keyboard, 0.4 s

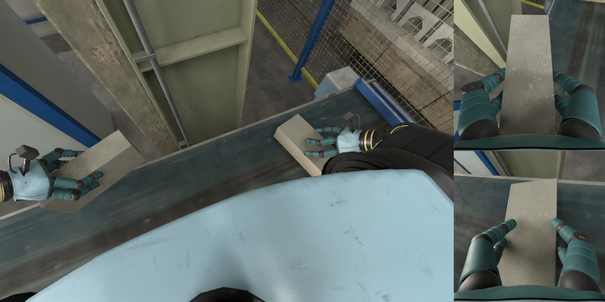R 294 554 280, -58 73 36, 72 25 65, 53, tips 18 -28 132, 19 42 134, -19 52 134, -19 -49 135. L -350 449 146, 48 74 46, 70 -1 -72, 58, tips 18 36 131, 19 -38 131, -19 -38 131, -19 36 131. Base. Head -23 66. Camera 960, 0 91 40, 100 0 0

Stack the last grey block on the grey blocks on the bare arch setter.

R> a3 f1 s3 x17 L> x15
